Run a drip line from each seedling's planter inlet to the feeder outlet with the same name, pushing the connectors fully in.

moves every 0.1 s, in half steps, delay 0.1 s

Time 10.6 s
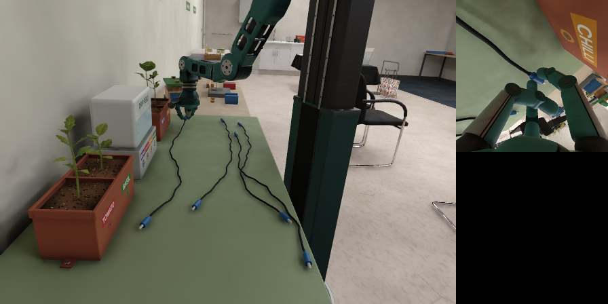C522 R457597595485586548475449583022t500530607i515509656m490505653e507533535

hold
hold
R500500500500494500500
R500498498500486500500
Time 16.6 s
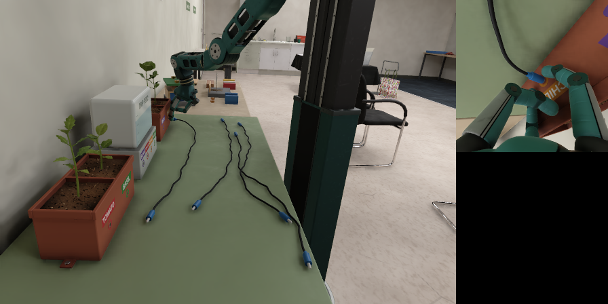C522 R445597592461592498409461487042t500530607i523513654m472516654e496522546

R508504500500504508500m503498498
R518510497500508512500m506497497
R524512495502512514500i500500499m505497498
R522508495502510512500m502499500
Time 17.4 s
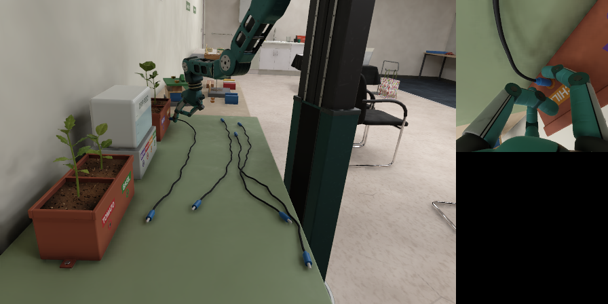C522 R449599592450586502414450495039t500530607i523513653m477514652e506530540

R500500500
Ri493496500m506496501
Ri494496501
Ri494496501m506496501
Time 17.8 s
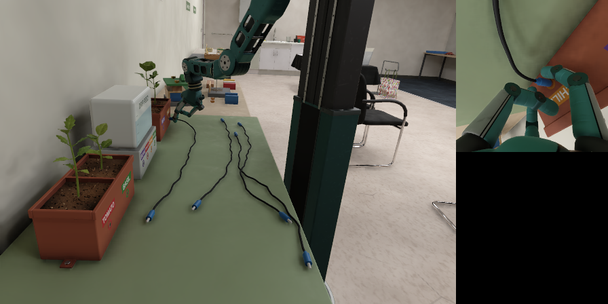C522 R449599592450586502414450495035t500530606i520512653m479512653e506530540

R500500500i494496501m506496501
Ri493496500m506496501
Ri492495499m508496499
Ri493496498m508496498
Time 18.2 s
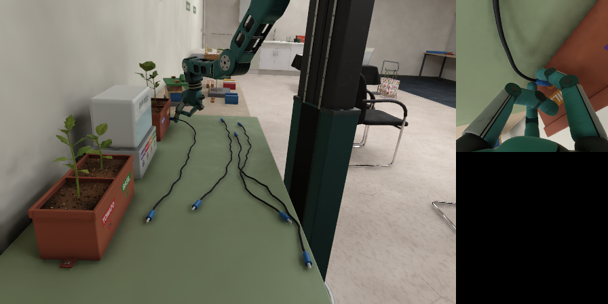C522 R449599592450586502414450495024t500530606i513507654m486508654e506530540

Ri494497498
Ri492495496m506497498
Ri489494494m509495496
Rt500500499i488493494m511493495
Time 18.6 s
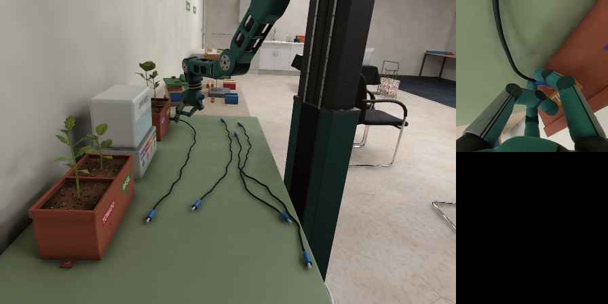C522 R449599592450586502414450495018t500530606i510506654m490506654e506530540

Ri487493493m512493494
Ri487492492m513492492
hold
R502496502
R500494502
R496494502
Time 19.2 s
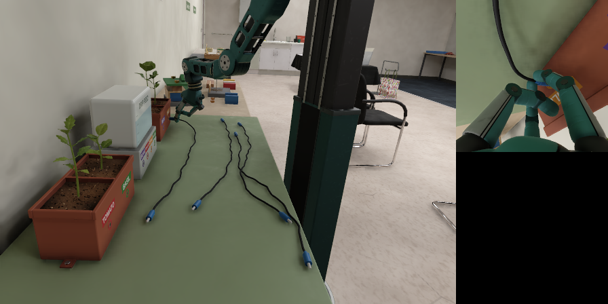C522 R449599592450587502414450495018t500530606i510505654m491505654e506530541

R490496500
R486498500
R480498499t500499497i496498498m503498498
R476496499502500502500t500499498i494497497m505497497
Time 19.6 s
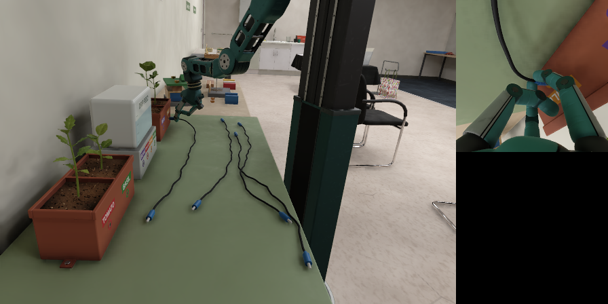C522 R449599592450587502413451495017t500530605i509505653m491505653e505530541

R474496501i492496496m507496496
R474498501i490494495m509495495
R472496501t500500501i489493494m511494495
Rt500500502
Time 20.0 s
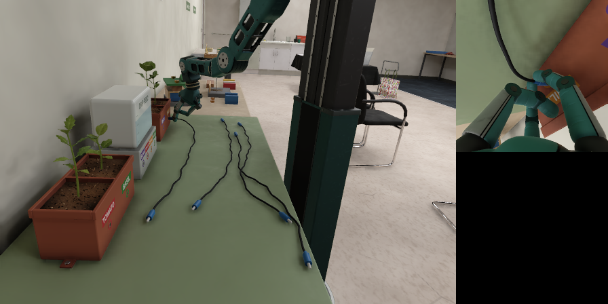C522 R447599592451587503413451496017t500529603i509505653m491505653e504529542

R472496501
hold
hold
R484496501
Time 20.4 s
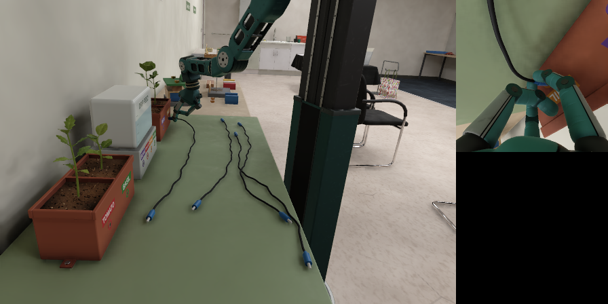C522 R447599592451587503413451496017t500529605i509505653m491505653e503528542

R494498502
R500500500
R504500500
R504500500
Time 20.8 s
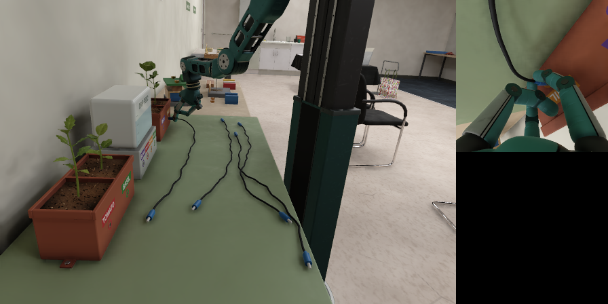C522 R447599592450587503413450495017t500529605i509505653m491505654e505530541

Ri496498499m504498498
R502500500i494496497m506496496
Rt500501501i492495496m508495495
Ri506504500m494504500
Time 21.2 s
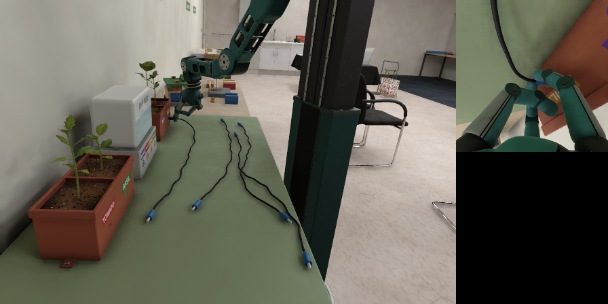C522 R448599592450586503414450495018t500529606i510506654m490506654e505530541

Rt500500498m494504500
Rm494504499
Ri506504499m494504499
Rt500499499i506504499m493504500
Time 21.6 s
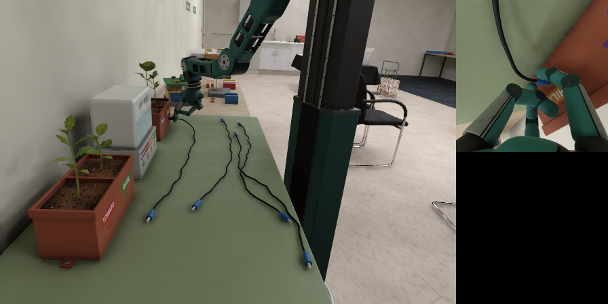C522 R448599592450586503414450495027t500529604i516509654m485509653e505530541

Ri507504499m493504500
Rt500500501m495503500
hold
Rt500501502
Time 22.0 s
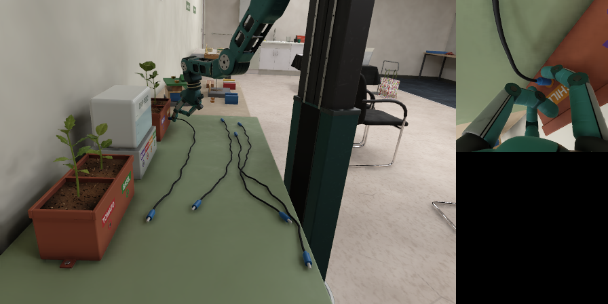C522 R448599592450586503414450495037t500529604i522513653m477513653e505530541

hold
Rt500500502
Rt500500501
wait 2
R508492500
R518484499
R527476485500496500500
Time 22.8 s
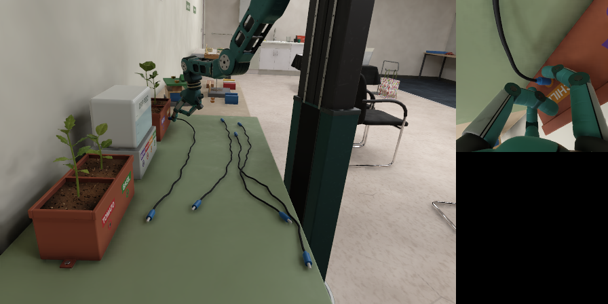C522 R449598592450586503414450495039t500529606i523513653m477513653e506530540

R529470465500492502500
R524472429500486502500
R515478398500480504500
R508484382500478504500
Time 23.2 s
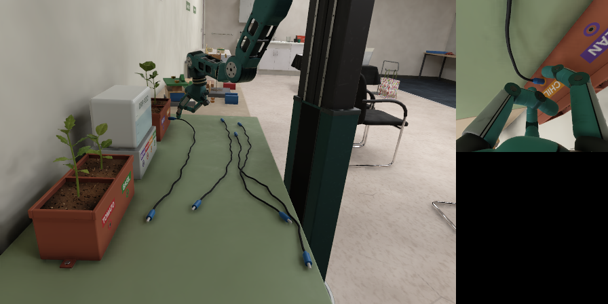C522 R454592584449586500415449490039t500530606i523513653m477513653e513536533

R506488378500476504500
R508492378498476502500
R508496380498478502500
R506500380498478504500
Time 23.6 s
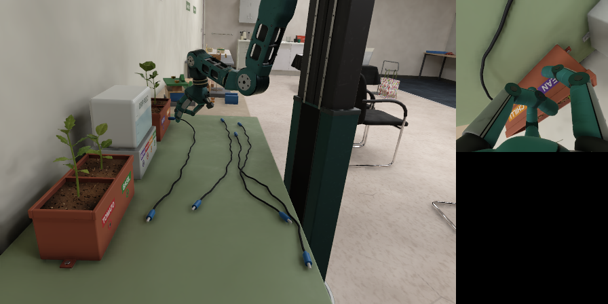C522 R456589557448585491419447475039t500529606i523513653m477513653e522543517

R506502382498476504500
R508502382496476502500
R506500380496476502500
R506500380498478502500
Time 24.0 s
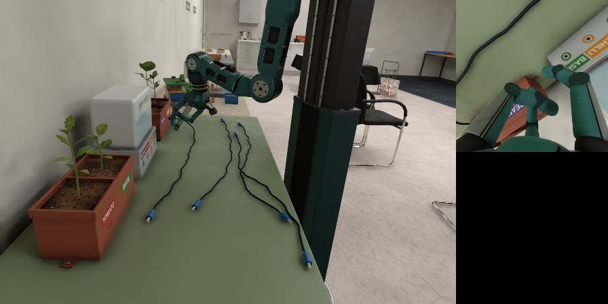C522 R458589531449584482425446462039t500530606i523513653m477513653e532545507

R506502382498478502500
R506502382496476502500
R504500380496476502500
R504500380496478502500
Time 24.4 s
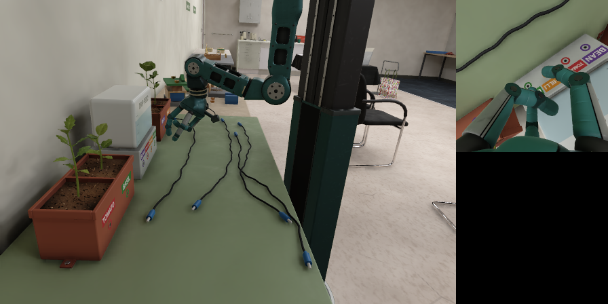C522 R459589504452583472433445450039t500529606i523513653m477513653e540545504

R504502380496478502500
R504502380496476502500
R504500378496476500500
R502500378498476500500
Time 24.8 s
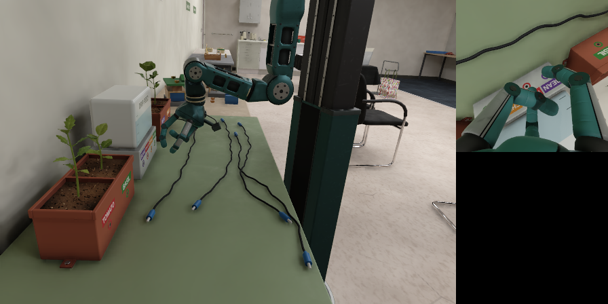C522 R461590478456582463443443441039t500529606i523513653m477513653e539545505

R500502378498478498500
R498504378498478496500
R498506380500476496500
R496512380502476494500
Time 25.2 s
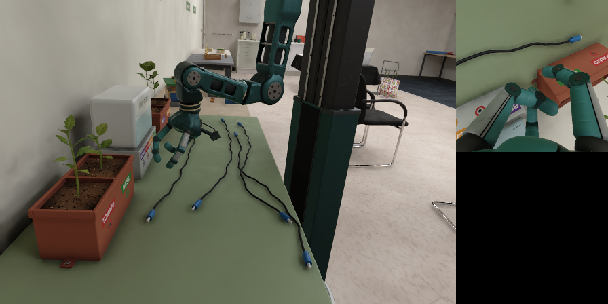C522 R462590451464582456453443432039t500530606i523513653m477513653e529544499

R492516384504478492500
R491514398504480492500
R495512418504484494500
R496510442502488496500
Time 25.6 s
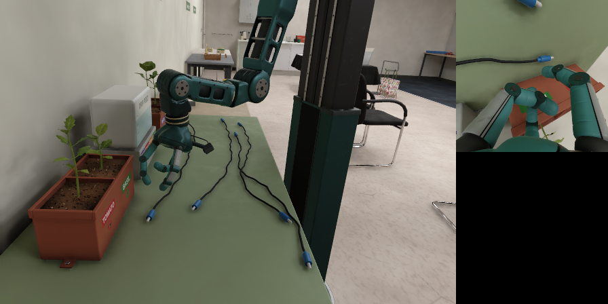C522 R461593426476585454462448424039t500529606i523513653m477513653e516540484

R497506464502492498500
R499502484
hold
hold
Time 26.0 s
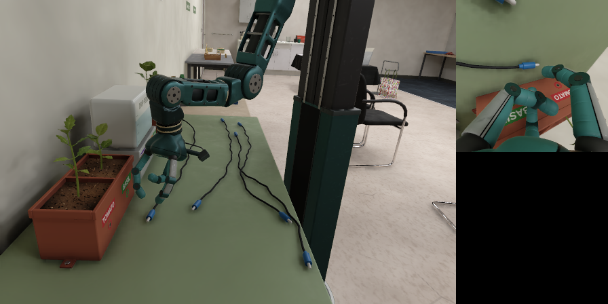C522 R461595417480587454466450420039t500530606i523513653m477513653e511536477

hold
R498512500
R498524500500498500500
R498536500
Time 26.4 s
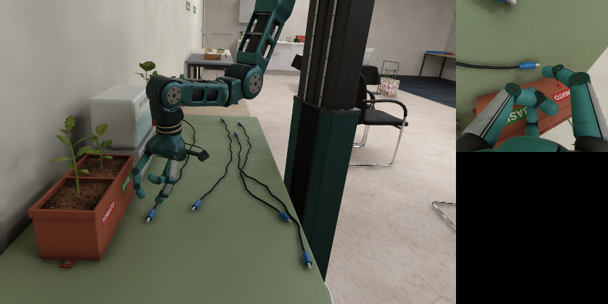C522 R460596417480587454466450420039t500529606i523513653m477513653e511536477

R498544500
R498538500
R498522500
R500508502
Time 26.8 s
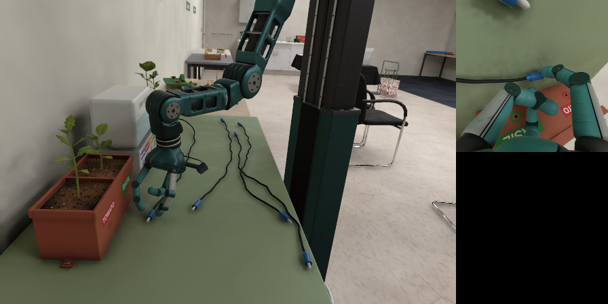C522 R460604417481587454467450420039t500530606i523513653m477513653e510535476

hold
hold
R500500500
Ri493496500m507496500
Ri494496501m506496501
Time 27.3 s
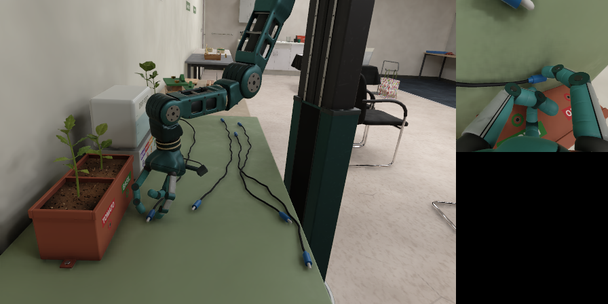C522 R460605417481587454467450420039t500530606i523513653m477513653e510535476

Ri494496501m506496501
Ri493496500m507496500
Ri493496499m507496499
Ri491495498
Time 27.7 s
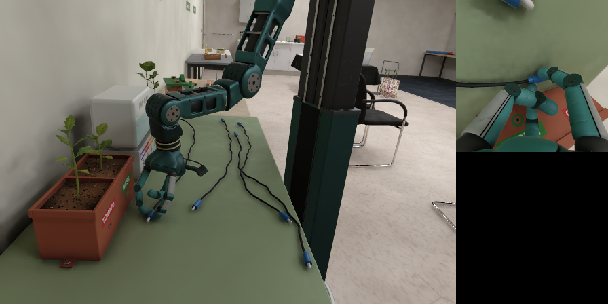C522 R460605417481587454467450420028t500529606i517510654m484509654e510535476

Ri491495497m505497498
Ri490494496m508496497
Ri488493495m510494497
Ri487493493m510494496
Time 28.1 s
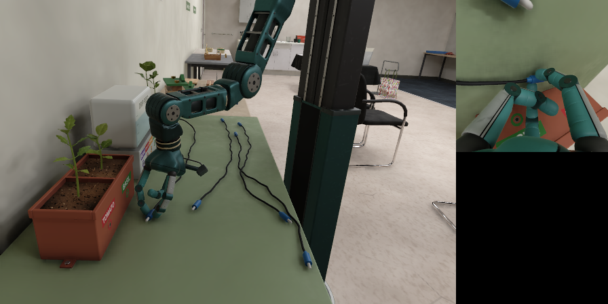C522 R460605417481586454467450420023t500530606i513508654m487508653e510535476

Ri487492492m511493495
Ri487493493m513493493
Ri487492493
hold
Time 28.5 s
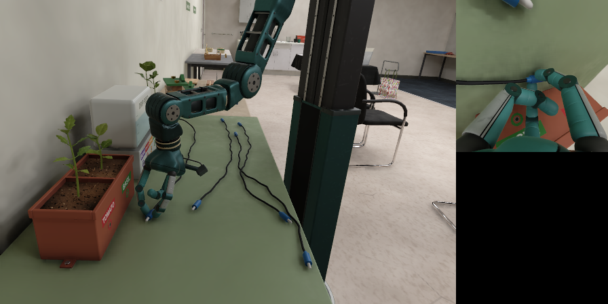C522 R460605417481586454467450420022t500529606i512507654m487507654e510535476

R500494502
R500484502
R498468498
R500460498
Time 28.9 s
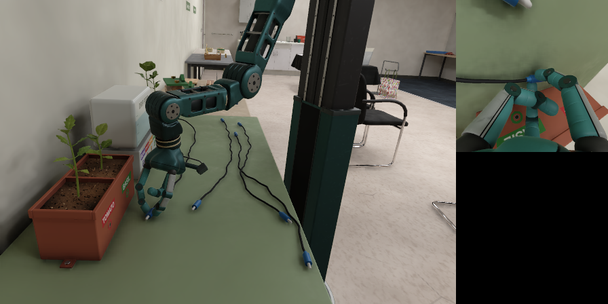C522 R460604417481587454467450420022t500529606i512507654m488507654e511536476

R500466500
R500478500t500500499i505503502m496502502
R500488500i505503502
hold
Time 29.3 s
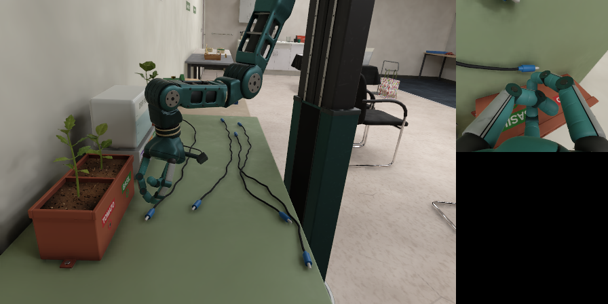C522 R460597417481587454467450420013t500529606i506504651m493504651e511536477

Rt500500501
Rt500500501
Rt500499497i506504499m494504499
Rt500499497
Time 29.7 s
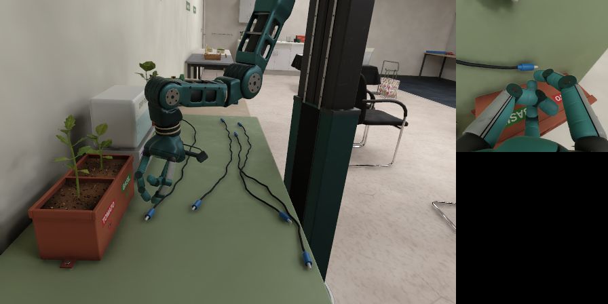C522 R460596417481587454467450420019t500529606i510506652m490506653e511536477

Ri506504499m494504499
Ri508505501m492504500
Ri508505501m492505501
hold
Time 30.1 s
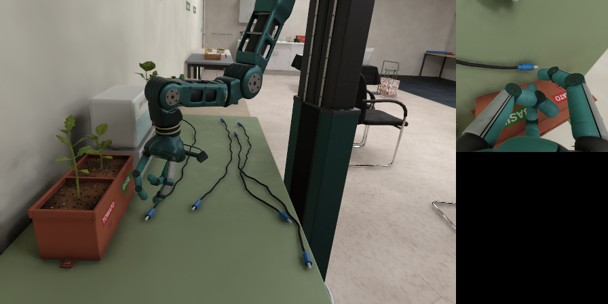C522 R460596417481587454467450420029t500528603i518510652m483510652e511536477

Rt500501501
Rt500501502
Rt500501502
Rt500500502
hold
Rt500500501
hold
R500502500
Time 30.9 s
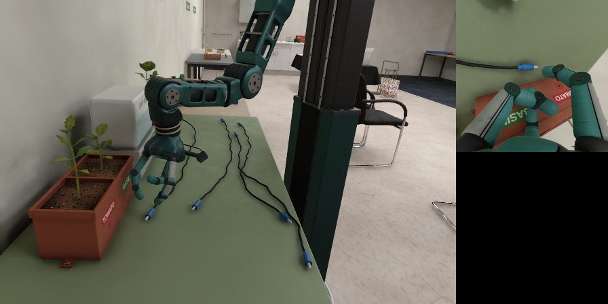C522 R460596417481587454467450420039t500529606i524514652m477513652e511536477

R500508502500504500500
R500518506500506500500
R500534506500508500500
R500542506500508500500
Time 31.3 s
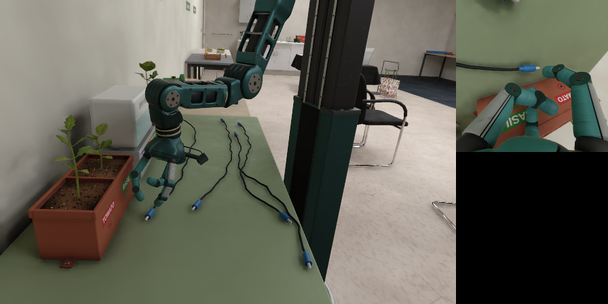C522 R460598417480587454465450421039t500530607i524514652m477513652e511536477

R500534504
R500520500
R498508500
R500502500
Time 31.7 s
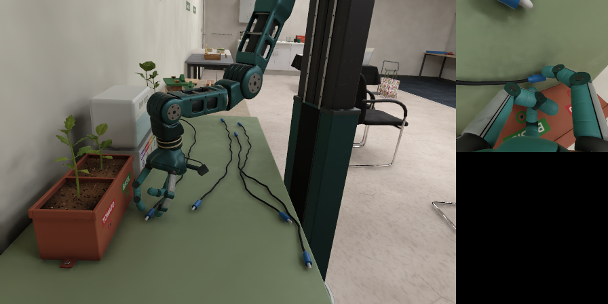C522 R460605418478587455462450422039t500530607i524514652m477513652e511536477

hold
hold
R500500500i494496501m506496501
hold
Ri494496501m506496501
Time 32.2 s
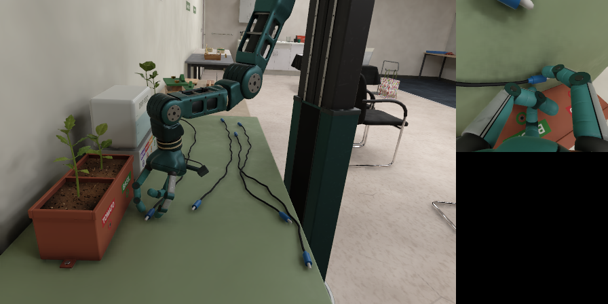C522 R460605418478587455462450422038t500530607i523513653m478513653e511536477

Ri493496500m508495499
Ri492495499m508495499
Rm508495499
Ri491495498m508495499
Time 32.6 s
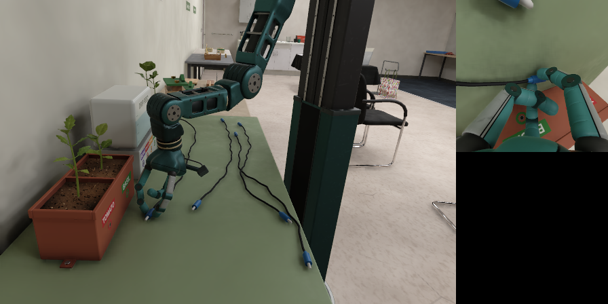C522 R460605418478587455462450422025t500530607i515509654m486508653e511536477

Ri489494496m510494497
Ri488493495m512493494
Ri487492493m511494494
Rm509495495
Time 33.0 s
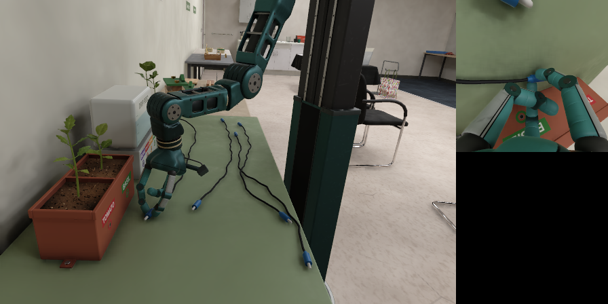C522 R459605418478586455463450422023t500530607i513508655m488507655e511536477

hold
Rm508495495
R500494500
R500484500500500500500i487493493
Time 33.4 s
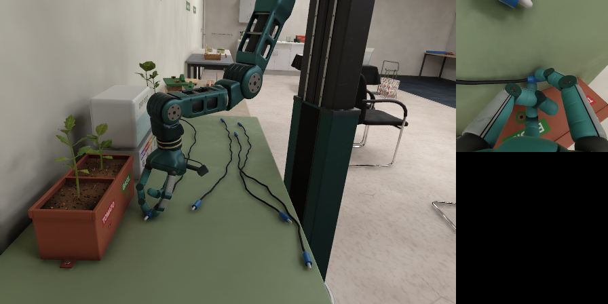C522 R459605418478586455463450422023t500530607i513507654m487507654e511536477

R498468500
R500460500
R500466500
R500478500
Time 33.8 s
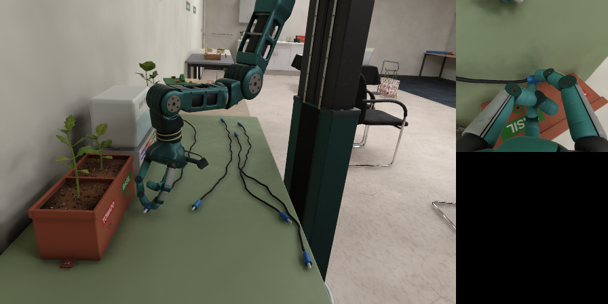C522 R459599418478586455463450422022t500530607i512507654m487508654e512536478

R500488500
hold
hold
hold
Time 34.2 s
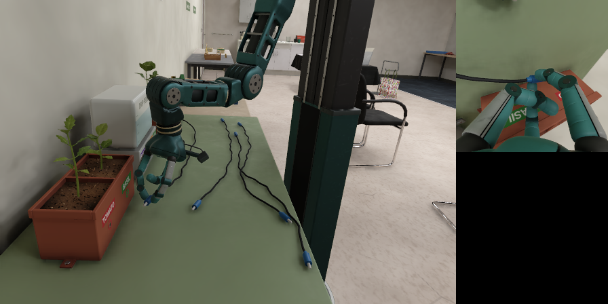C522 R459596418478586455463450422023t500530607i512507654m487508654e512536478

R500496510498504500500
R501492522496512502500
R503488540496520502500
R502484556494528504500
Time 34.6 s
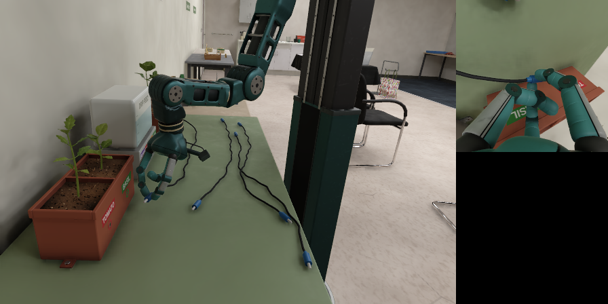C522 R459595421474585455458448426022t500530607i512507654m487508654e513538480

R502480574492538506500
R503478590492546506500
R503482598494550506500
R503492600498552504500
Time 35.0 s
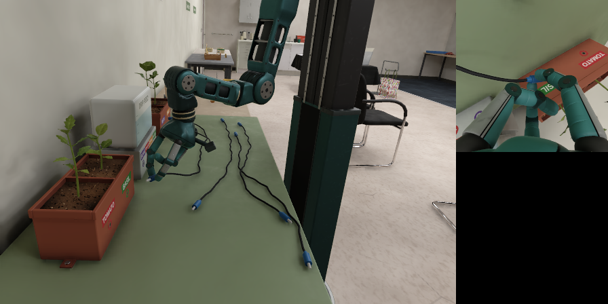C522 R459590439458582460440442444023t500530607i512507654m487508654e522543491

R501500600500554502500
R499506600500554500500
R497510600500554498500
R497514602502552498500
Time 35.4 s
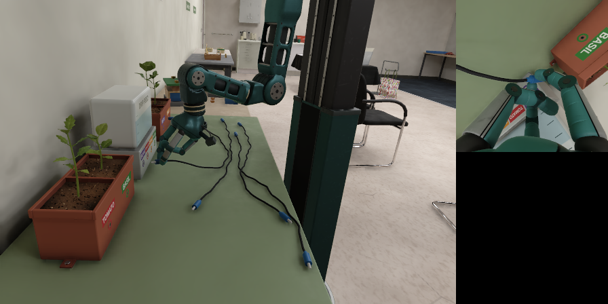C522 R459590459446581477425441469022t500530607i512507654m487508654e532545501

R497516600502550496500
R493518594502548492500
R483522575500534492500
R476526557500520492500
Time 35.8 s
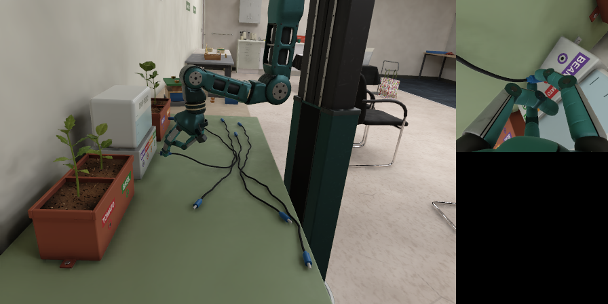C522 R458594483445584500416445502023t500530607i512507654m487508654e537545504

R477522537500508492500
R483514521500502494500
hold
R498500502
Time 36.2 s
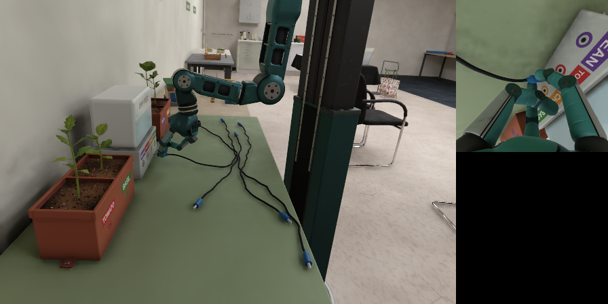C522 R454598491450586503414449507022t500529607i512507654m487508654e532545503

R500500500502500500500
hold
R500500500
R498500506500502500500
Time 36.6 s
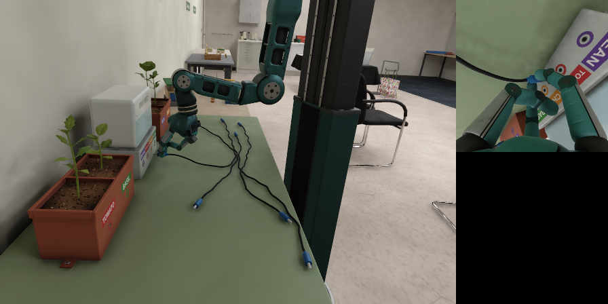C522 R454598491450586504414449506023t500530607i512507654m487508654e532545503

R496498512500506500500
R495496516500508500500
R493496518500510500500
R493496520500510500500
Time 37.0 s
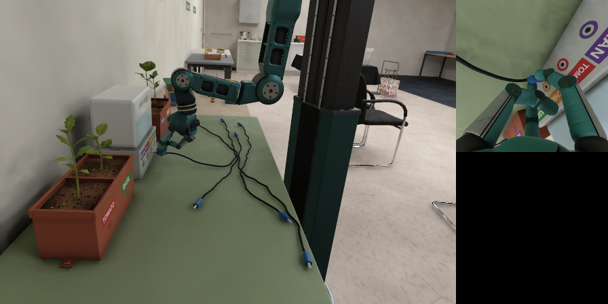C522 R453598493450586506414449510022t500529607i512507654m487507654e531545503

R493496520500510498500
R493496518500508498500
R494498514500506500500
R492500506
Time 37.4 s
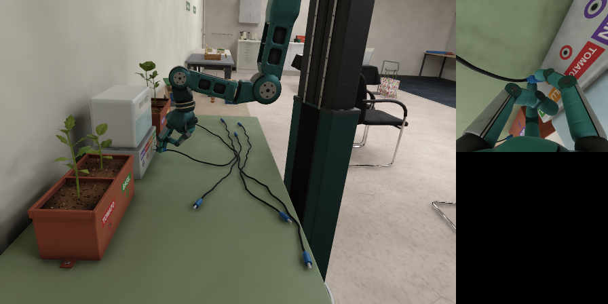C522 R451597498451587509415450516023t500530607i512507654m487507654e530545503

R488500502
R486498502500494500500
R486500502500488500500
R484500501500484500500
